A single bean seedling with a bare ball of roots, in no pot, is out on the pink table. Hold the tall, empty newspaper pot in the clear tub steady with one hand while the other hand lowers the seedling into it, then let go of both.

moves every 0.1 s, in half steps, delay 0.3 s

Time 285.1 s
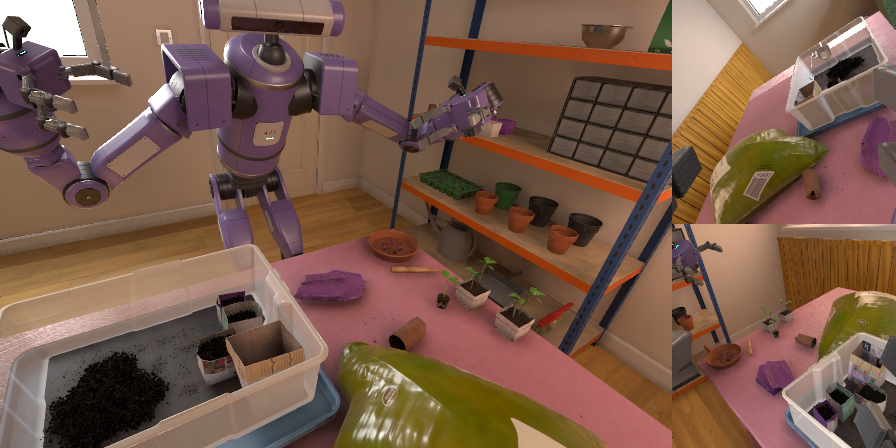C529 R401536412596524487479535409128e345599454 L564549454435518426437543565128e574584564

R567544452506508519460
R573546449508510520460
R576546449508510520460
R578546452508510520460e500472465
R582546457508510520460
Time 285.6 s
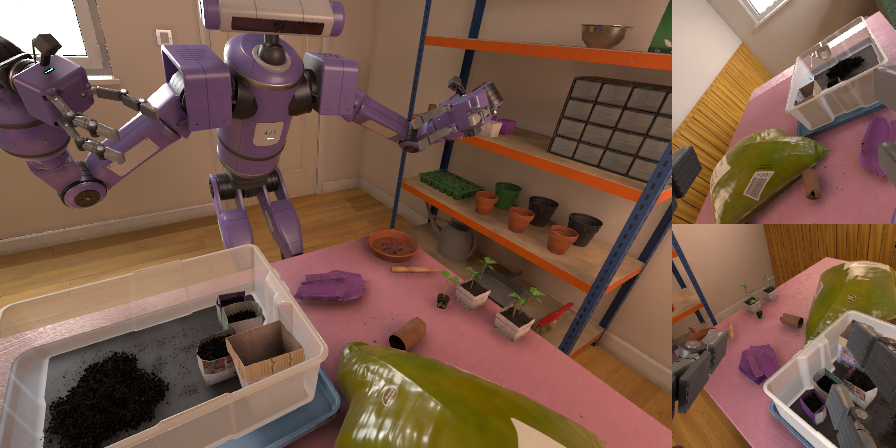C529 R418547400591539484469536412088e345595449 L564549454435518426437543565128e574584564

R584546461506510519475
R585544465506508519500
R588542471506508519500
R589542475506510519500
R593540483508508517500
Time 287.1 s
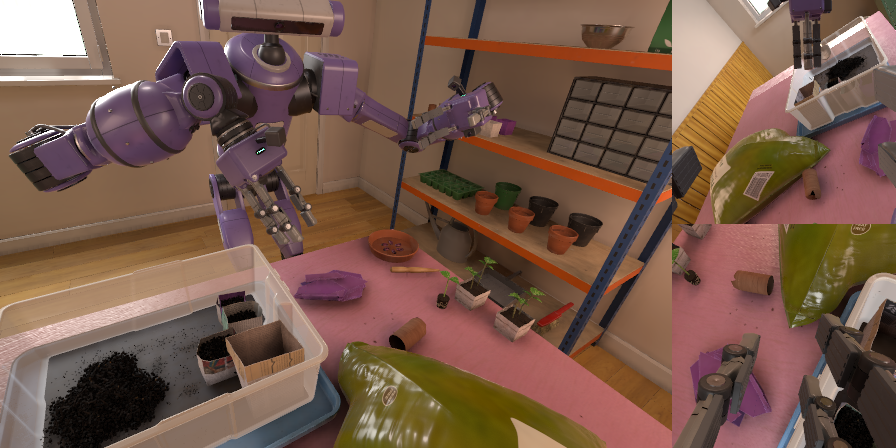C529 R492579385556581481435527429041e381563400 L564549454435518426437543565128e574584564

R598526527507506513500e622500482
R595524529505506514500e621500492
R595524535504506513500
R593524539505506512500
R592522541505504512500
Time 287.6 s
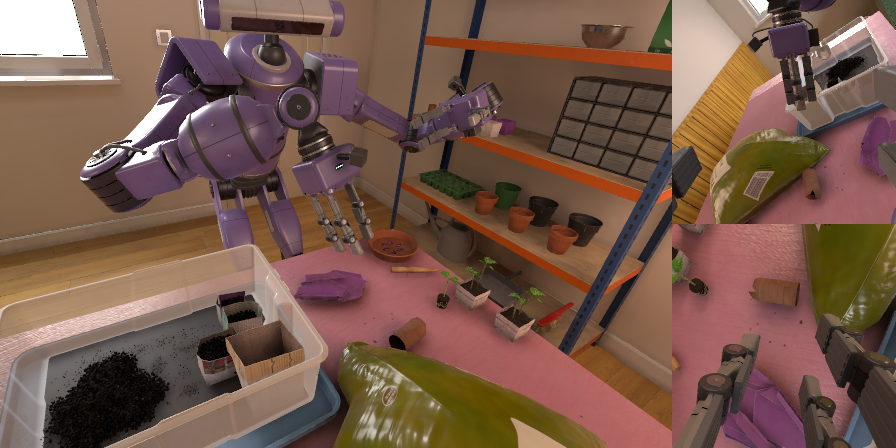C529 R519587392542589483428521434041e416565394 L564549454435518426437543565128e574584564

R592522541505504512500
R592526541505506512500
R590530539505506512500
R588538536505504512500
R582548530504504510500
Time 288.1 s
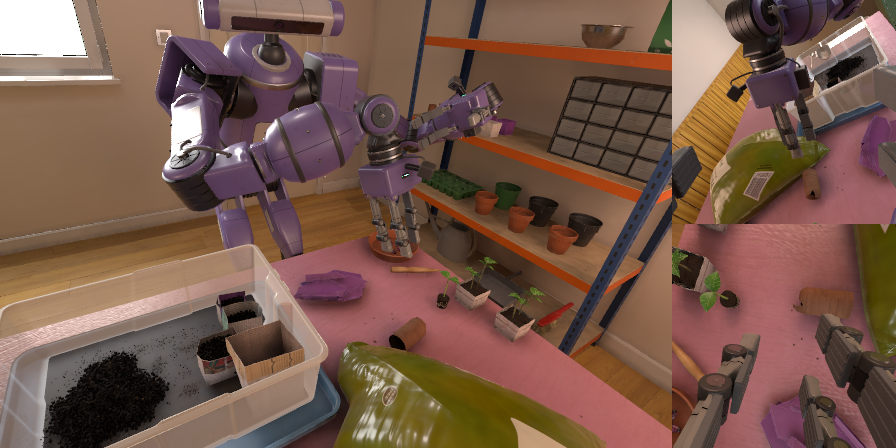C529 R545594403530594485422515439041e448563399 L564549454435518426437543565128e574584564

R567550523504504507500
R549544515501502504500
R534536507501502501500
R522526504
R510514502500500500500
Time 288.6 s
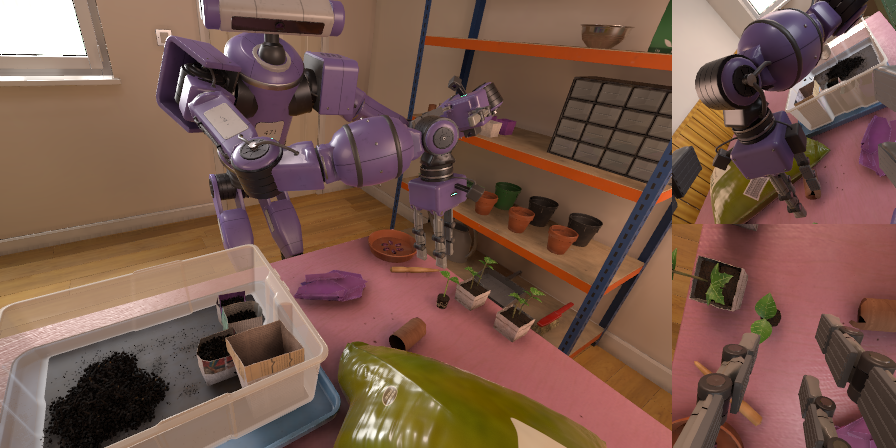C529 R565606410520597488419509442041e470562411 L564549454435518426437543565128e574584564

R500504500500500500500
hold
R500500500
R501504499
R504518496
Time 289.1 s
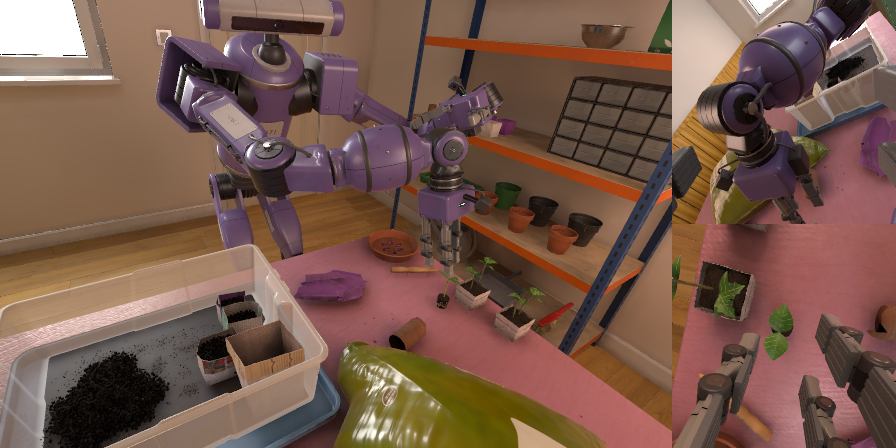C529 R567609411519597488418509443041e473563414 L564549454435518426437543565128e574584564

R506534495
R510548493
R513556493
R513560493
R512558495
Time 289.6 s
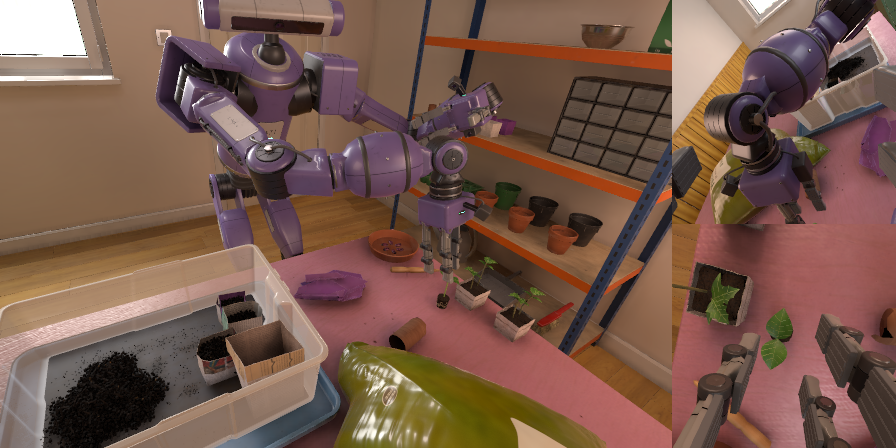C529 R569616409519598489418509443041e473565415 L564549454435518426437543565128e574584564

R509548495
R506538495
R506526497
R503516497
R501506499
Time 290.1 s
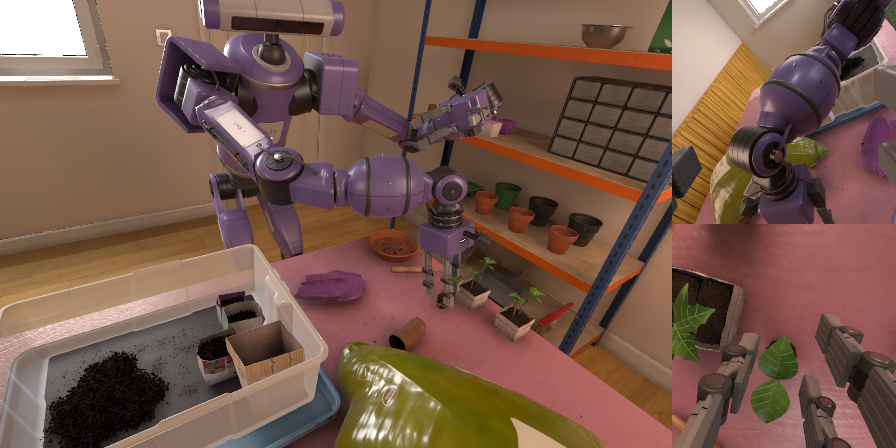C529 R572630408519598489418509443041e476570420 L564549454435518426437543565128e574584564

R500502500
hold
hold
R500500500500500500479
hold
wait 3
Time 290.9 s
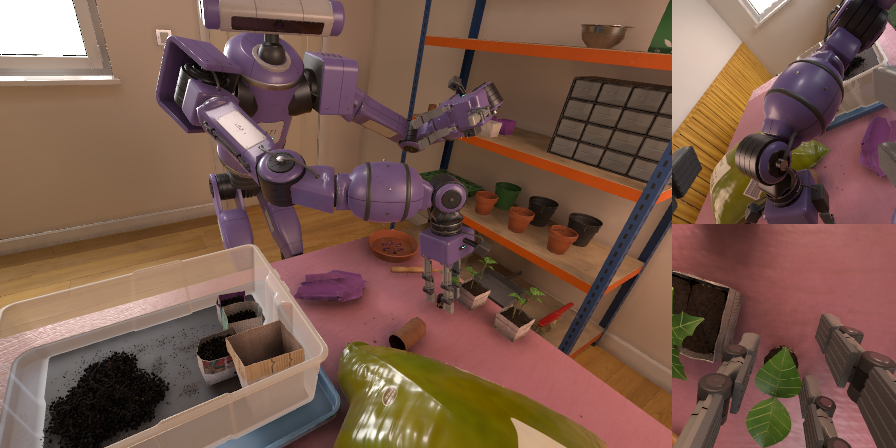C529 R572632408519597489418509443041e476571420 L564549454435518426437543565128e574584564

hold
hold
hold
hold
hold
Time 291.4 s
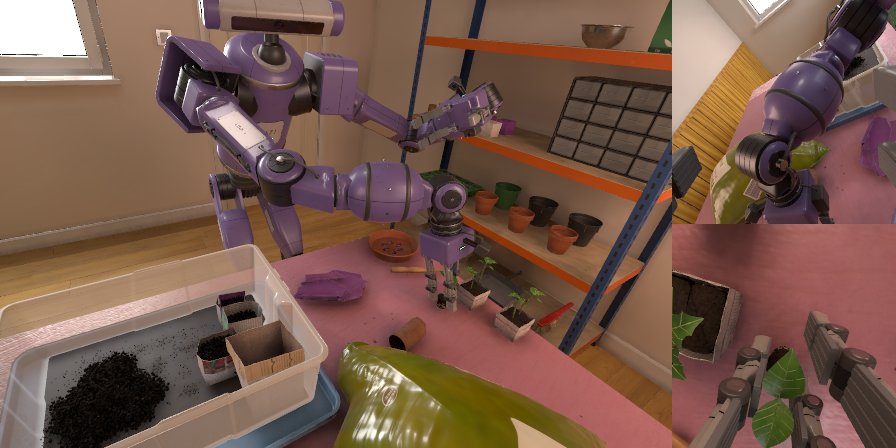C529 R572632408519597489418509443022e476571420 L564549454435518426437543565128e574584564

R499480501 L500500500500500500475
R496458501500498500500
R487438498500496500500
R473432492500492500500
R454434477500482503500
R439446466500476506500
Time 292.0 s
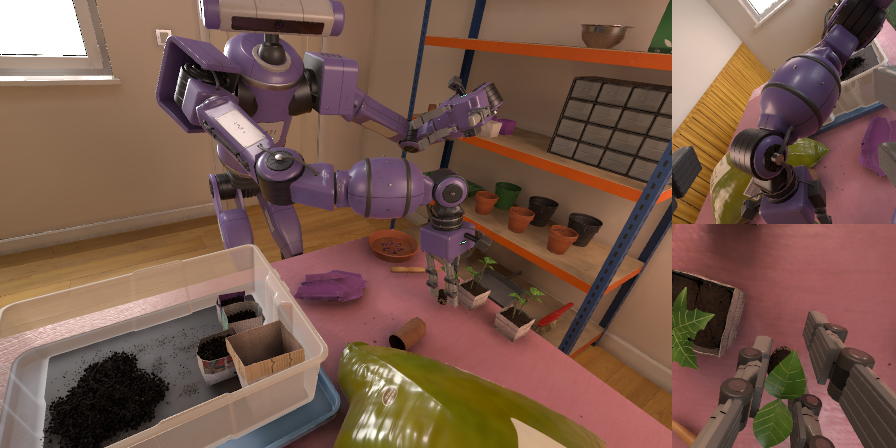C529 R571626408519597489419509442021e475568417 L564549454435518426437543565128e574584564

R457468477500482503500 Le505478517
R485490492 Le510454534
Le510444537
L501500501e507444534
R479490486500492503500 L493504493e505460523
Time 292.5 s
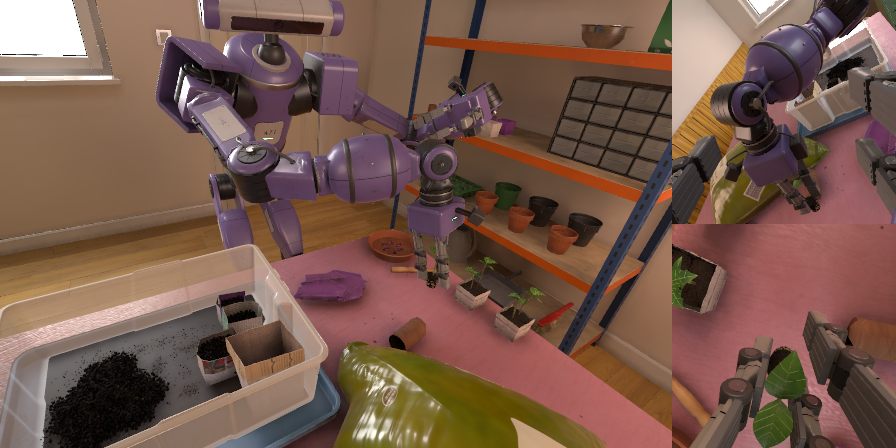C529 R560612402520598491428508431021e465564408 L564549454435518426437543565103e575579568

R445476467500478506500 L482508484500498503500e501486507
R421466453500468506500e434492460 L469514469501494504500
R416464450500466506500 L456520459500492506500
R417464451501466507500 L444526448500490508500
R418462453501464507500 L436530439498488510500
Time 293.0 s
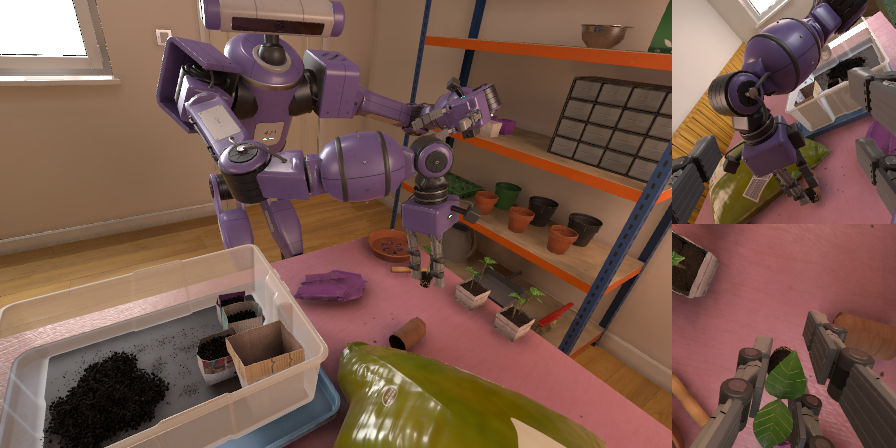C529 R553609398518598492436505423021e457563403 L561550452436517425436542564103e576571572

R420464451498464507500 L429534432497484511500
R419466450498466507500 L426534432498482513500
R421468453501468507500 L425532436497480514500
R427472456501468507500 L425530439494478514500
R441480462500472506500 L433526448494480514500
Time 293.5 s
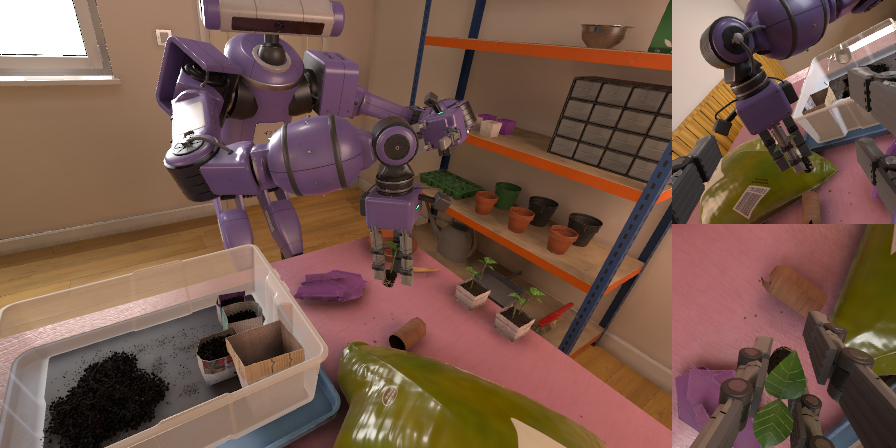C529 R530599384514599496465502406021e438557395 L544558435444511418425536556103e578572567

R457488471500478506500 L449516463495484513500
R470492479498484504500 L461512473497488508500
R472492482498486504500 L468512475498488507500e521442440
R470494479500484503500 L466512472497486508500e513488437
R459494470501478504500 L451518458497480511500e508528411
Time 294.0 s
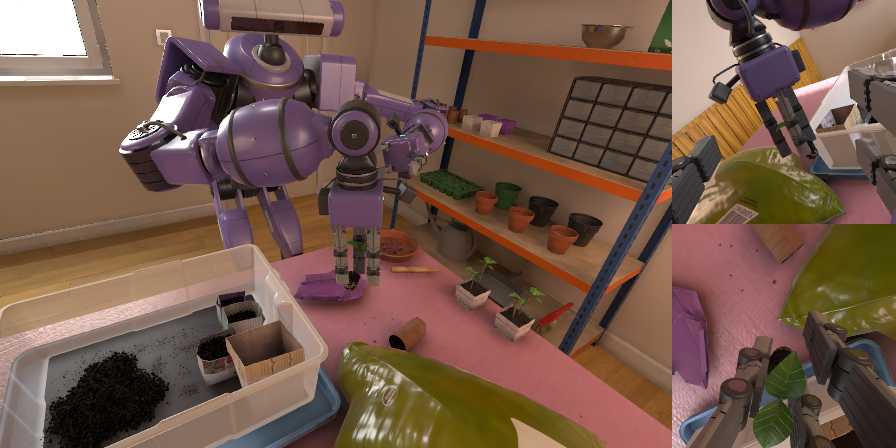C529 R514593374510600500490501401021e427552392 L527565421458500409413528540103e586556553

R449496463500472506500 L436524445499474514500e497562378
R445498458498468507500 L423526437504470513500
R442500458498466507500 L421526437505468512500
R438502454500466506500 L419524439508470512500
R431506449500468506500 L422524439511470512500
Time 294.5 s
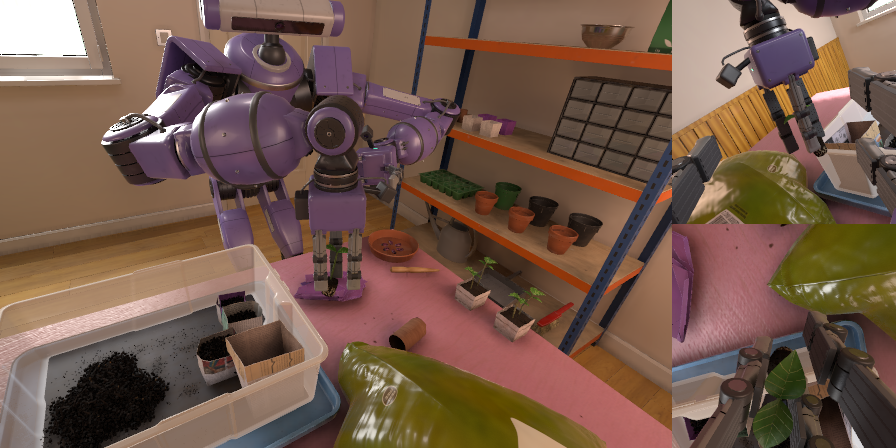C529 R502591366506600501511500401021e420550391 L513570410477495403404519521103e585567525

R434510452498476504500 L425522439514470512500
R444514459498486504500 L429522440516470512500
R459512470499492501500 L435520441518470513500
R474508478500496500500 L439522442519472512500
R485504487500498500500 L442524442521472511500e366540428
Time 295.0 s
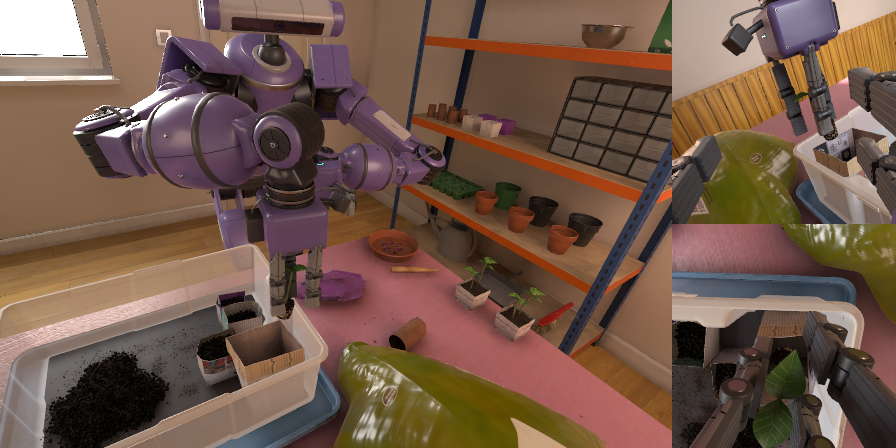C529 R485593353501600501538500408021e411548391 L492577393506503400401508494103e560591486

L447526440521472511500e349554451
L453532440521472511500e343554471
L463538439521472511500e344540484
L477542437521472508500e358518487
L493548436520472506500e377500488
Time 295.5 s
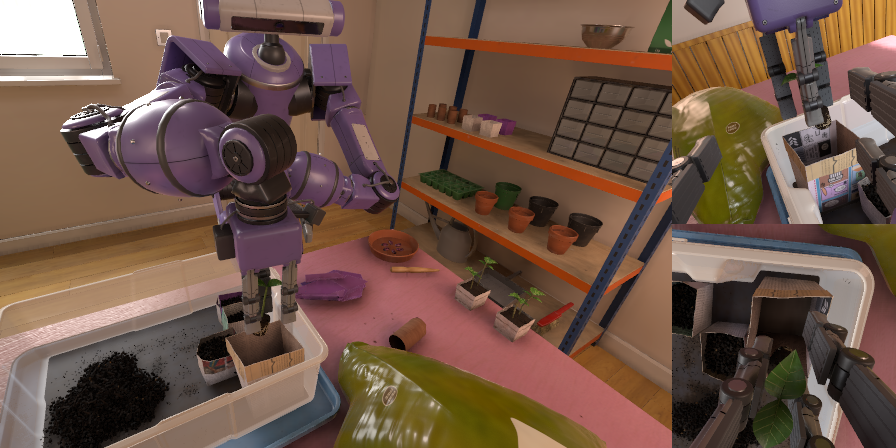C529 R480595349500600501541501409021e408548391 L475584376531524408405502468103e520603468

L504546442517476506500e404488488
L510538452513482505500
L511528465510486502500
L512520475507490502500
L511512485
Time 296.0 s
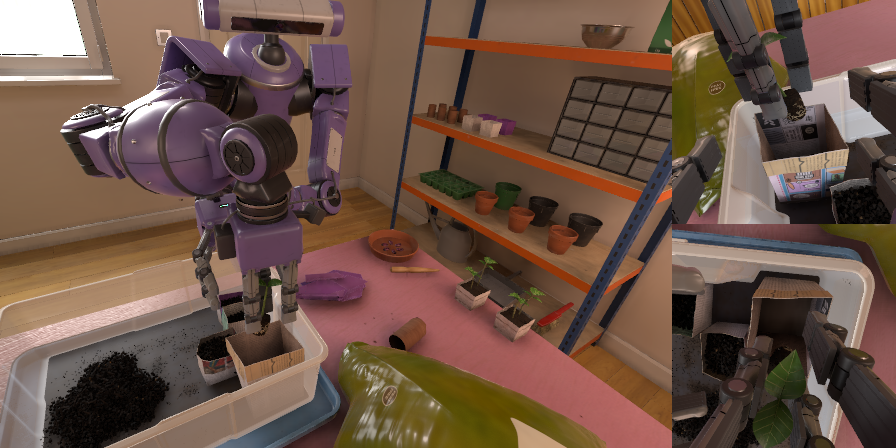C529 R480595349500600501541500409021e408548391 L470596360550543425415505447103e490602463

L506504495499498501500
hold
hold
hold
hold
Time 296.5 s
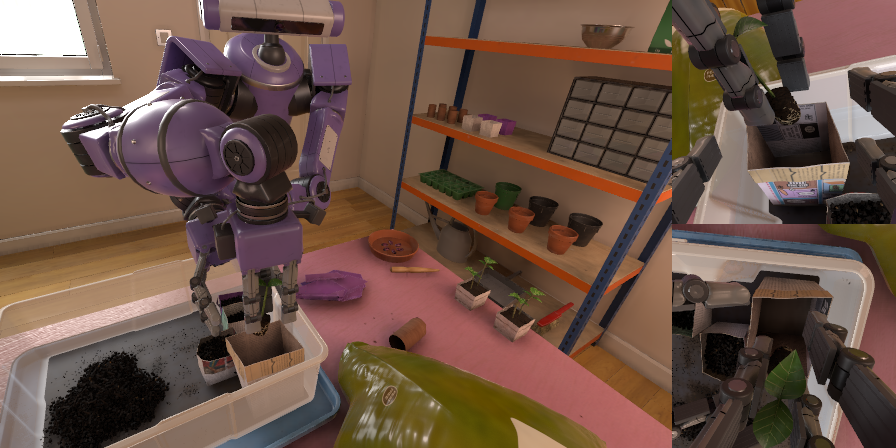C529 R480595349500600501541500409021e408548391 L471599355554547430419506442103e487599461

L503500500
L503500500
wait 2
L505512493501500501500
L509526486504500502500
L515538481506502503500
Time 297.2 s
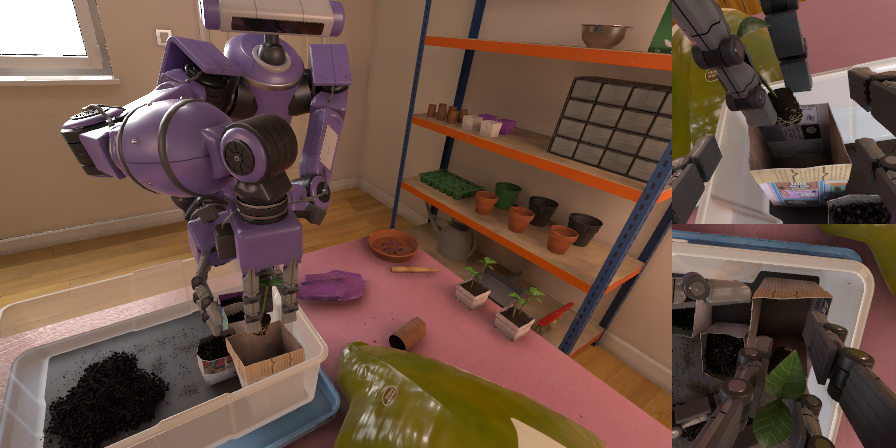C529 R480595349500600501541500409021e408548391 L472599355554547430419506442103e487599461

L515542478
L515540481501500501500e509498498
L512532484
L509522489
L506514495
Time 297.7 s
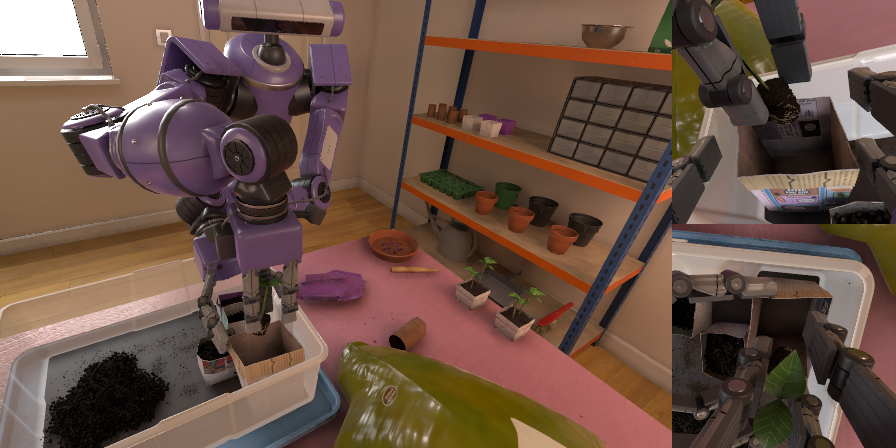C529 R480595349500600501541500409021e408548391 L475608351553550431419506442103e488599461

L503506497
hold
hold
hold
hold
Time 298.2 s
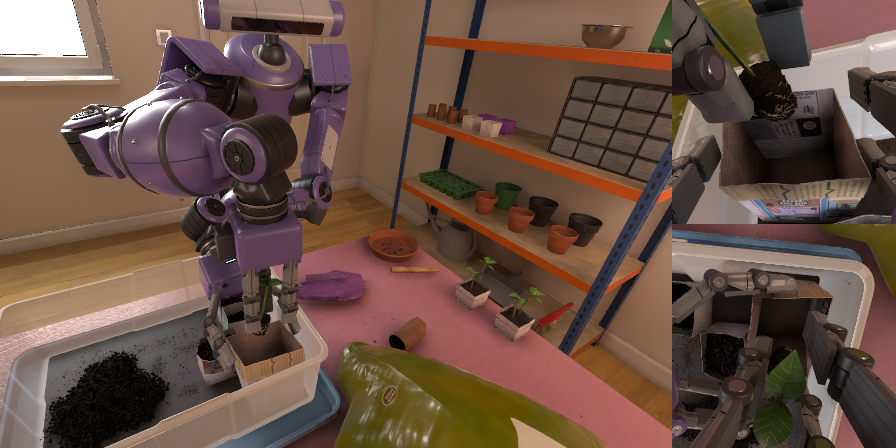C529 R480595349500600501541500409021e408548391 L477612348553550431419506442103e488598461

hold
hold
hold
L499500501500500500480
hold
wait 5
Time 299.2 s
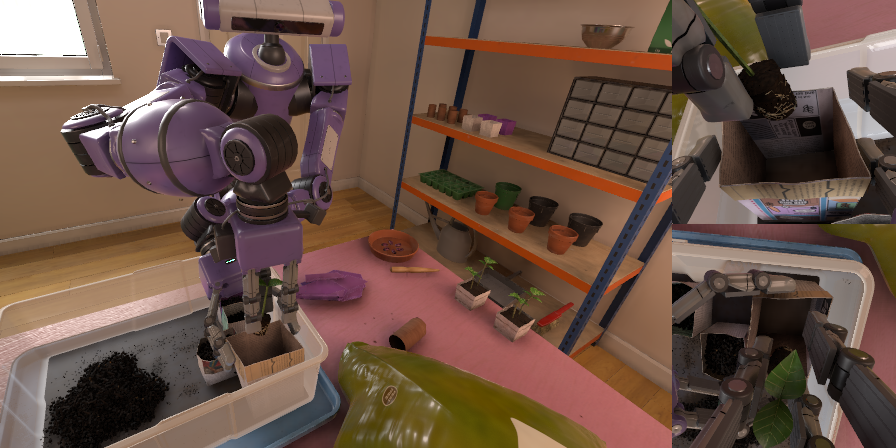C529 R480595349500600501541500409021e408548391 L477612349553550431419506442093e488599461

hold
hold
hold
hold
Re496476498
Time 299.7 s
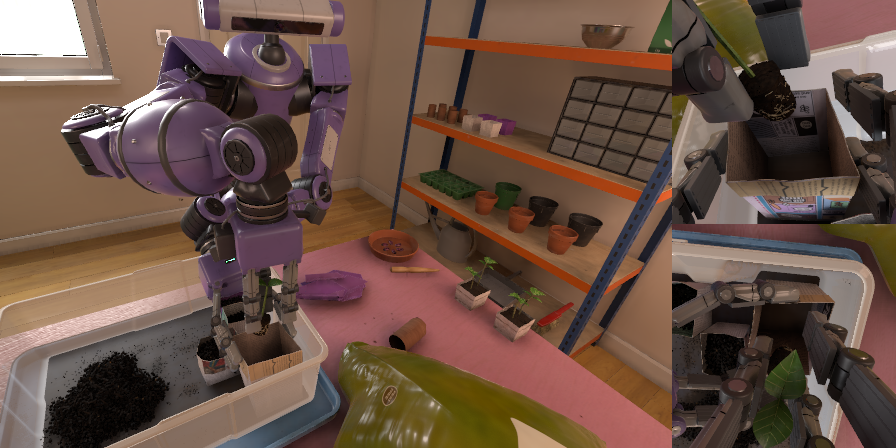C529 R480595349500600501541500409021e408548391 L477612349553550431419506442084e488599461

Re493458498
Re496456498
Re493458501
R500500500e496456501
Re497458503
Re500460503
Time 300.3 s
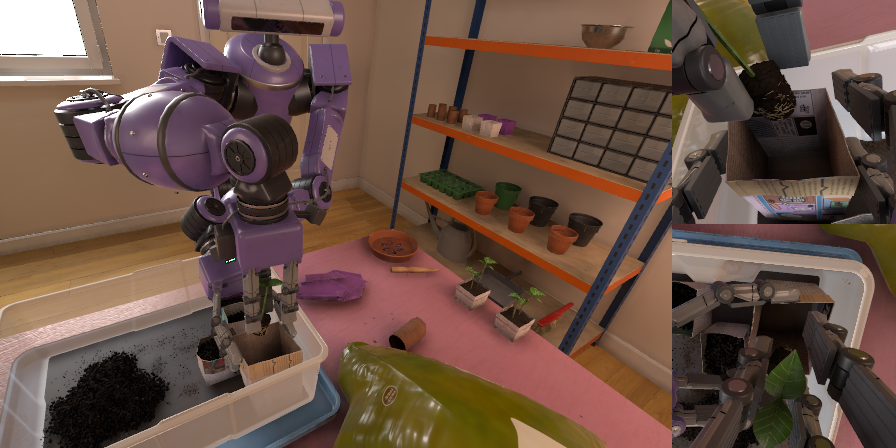C529 R480595349500600501541500409021e407539391 L477612349553550431419506442084e488599461

R499504499e500470503
R497514494
R496524493499502501500
R497528494
R497528497
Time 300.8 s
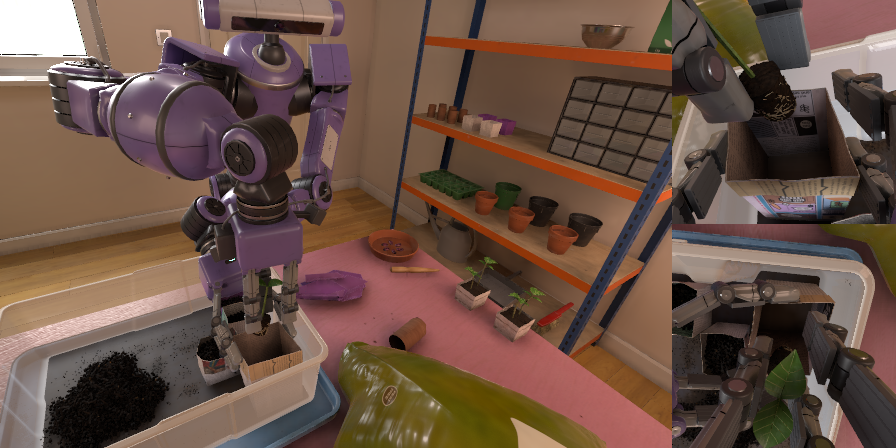C529 R480595349500600500541500409021e407530392 L477612349553550431419506442084e488598461

R499528499
R500528500
R500526500
R500526500
R500528500
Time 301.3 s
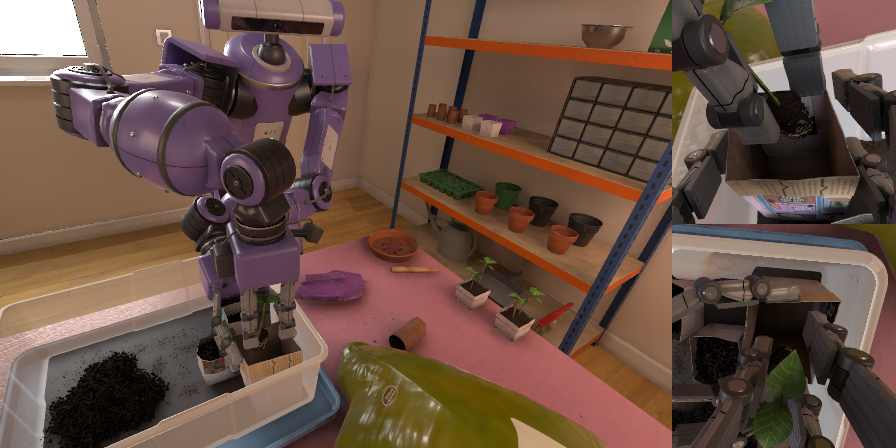C529 R479603348500600500540500409021e407534391 L477612349553550431419506442084e488598461

R500534500
R500540500
R500544500
R499544499 L501500499
R499544499
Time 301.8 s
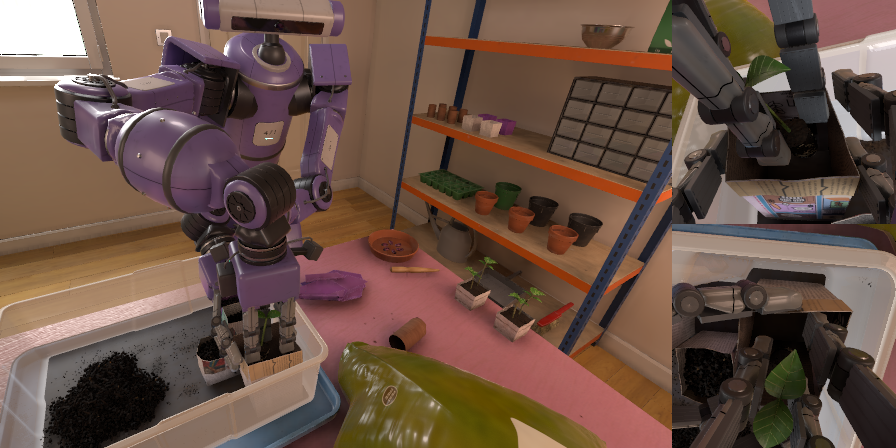C529 R479611348500600500540500408021e408538391 L477612349553550431419506442084e488599461

R499538499
R500492500 L500500500
hold
hold
hold
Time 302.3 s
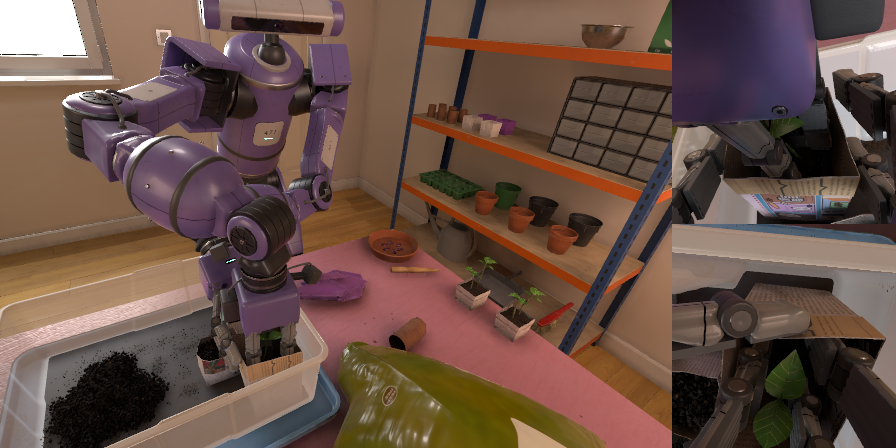C529 R479622348500600500540500409021e409542391 L477612349553550431419506442085e488598461

hold
R500508497500504500500
R500516497501506499500
R499524499
R499528499
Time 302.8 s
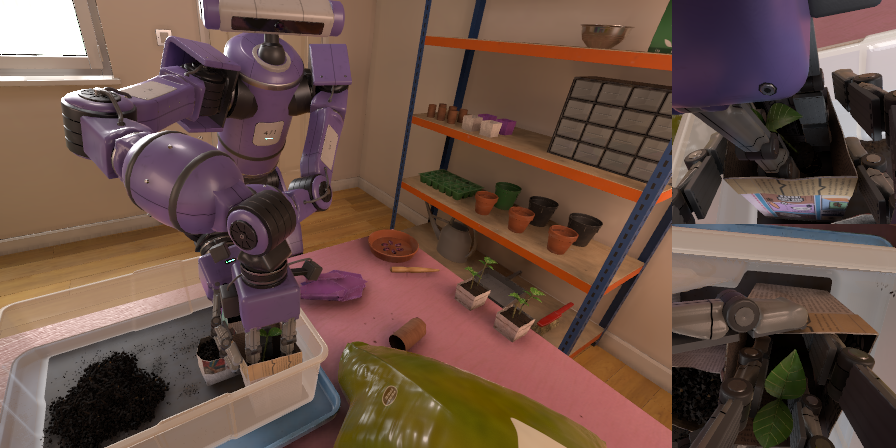C529 R479619348500600500540500408021e409541391 L477612349553550431419506442084e488598461

R500528500
R500524500
R500516500
R499510499
hold
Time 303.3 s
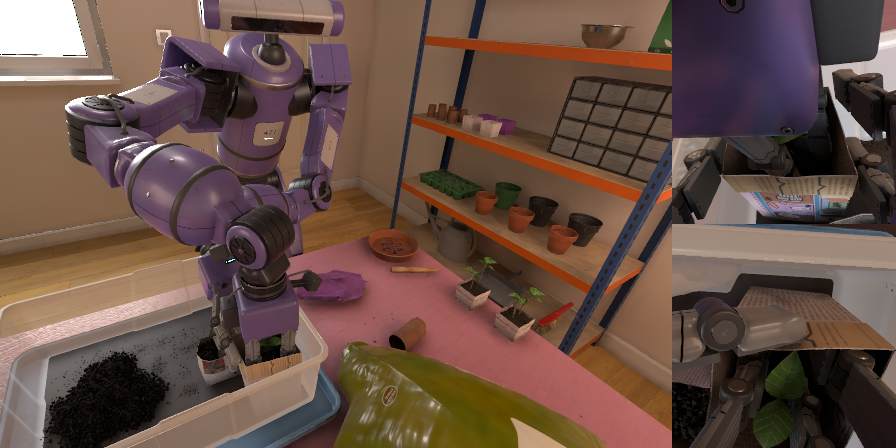C529 R479625348500600501538500408021e410545391 L477612349553550431419506442085e488598461

hold
hold
R499500499500500500506
hold
hold
hold
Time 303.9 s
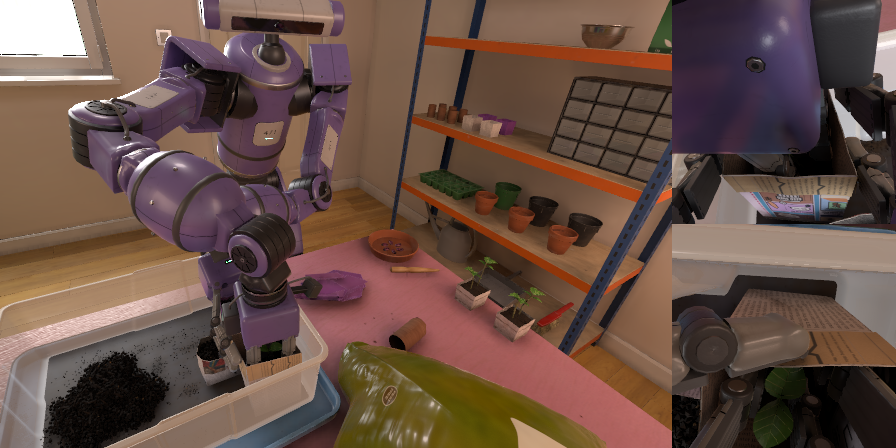C529 R479627348500600500538500408021e410545391 L477612349553550431419506442084e488598461

hold
hold
R499492499
R499484499
R500470500
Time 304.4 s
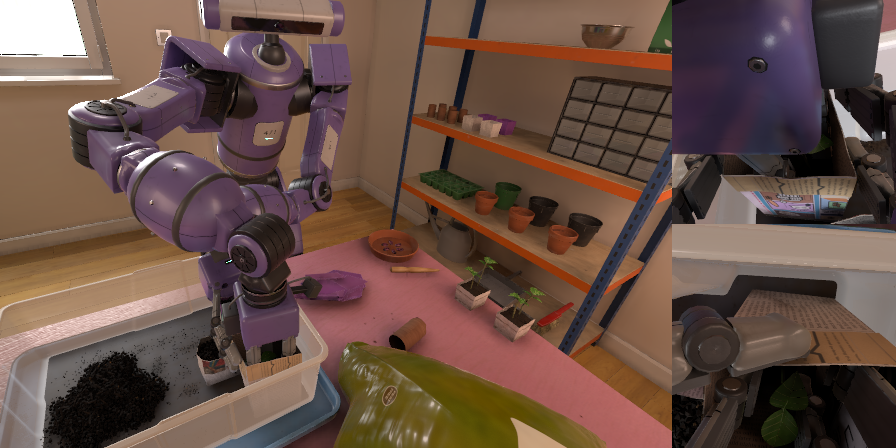C529 R479627348500600500538500408026e410545391 L477612348552550431419506442084e488598461

R500456500
R501442499
R501438499
R500430500
R500422500
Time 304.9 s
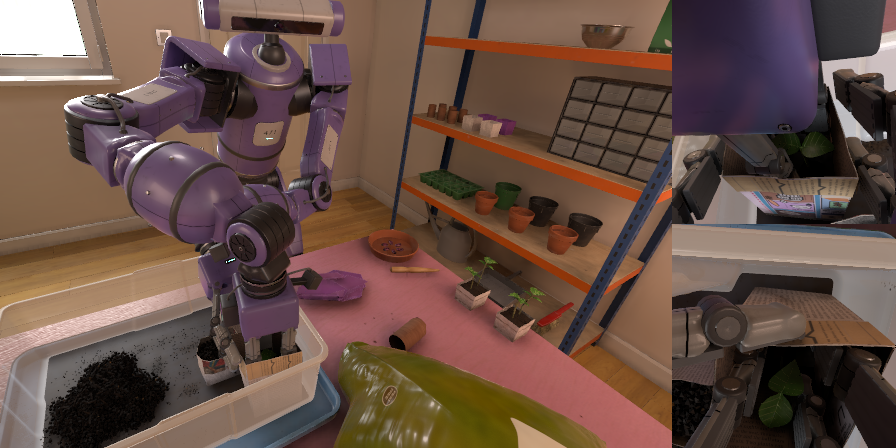C529 R479620348500600500538500407027e408541391 L477612349553550431419506442085e488598461

R501416501
R501420501e500462503
R500452500e500472503
hold
R500502500
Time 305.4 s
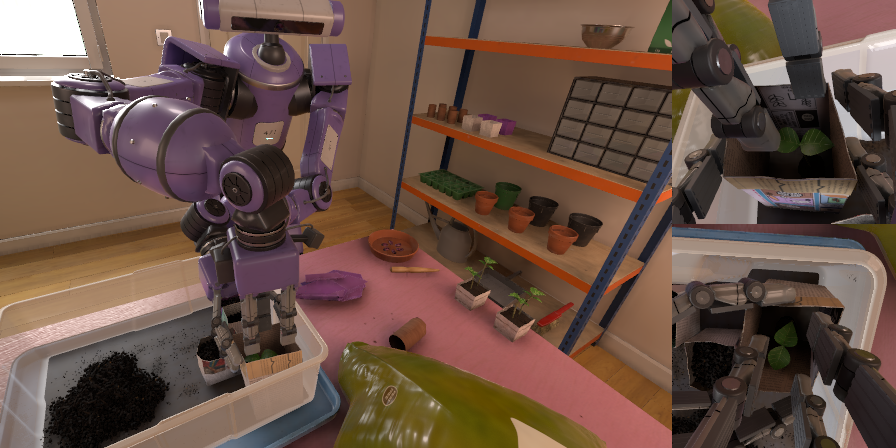C529 R479599348501600500538500408027e407532391 L477612349553550431419506442084e488598461

hold
hold
hold
R492492491499500499500 L500500500500500500520
R482482484497500497500
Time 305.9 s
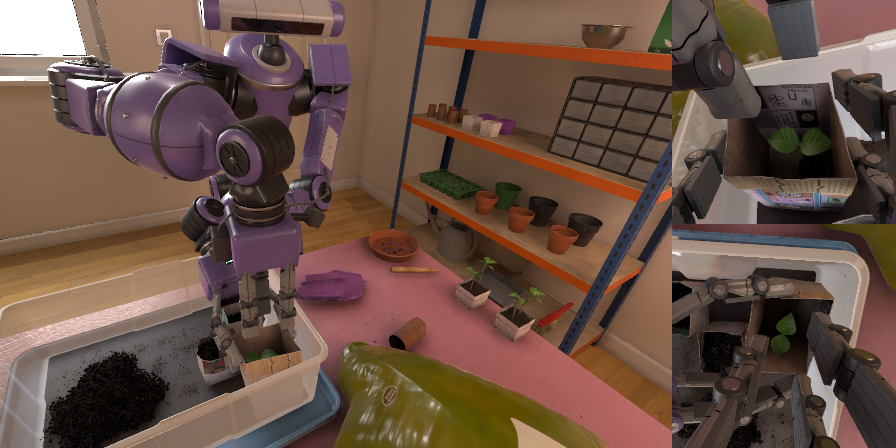C529 R479595348500600500538500408027e407530392 L477612349553550431419506442084e488599461

R474472478496500493500
R467468470495500491500
R460468463492500486500
R456472459489500483500
R455478460488500481500
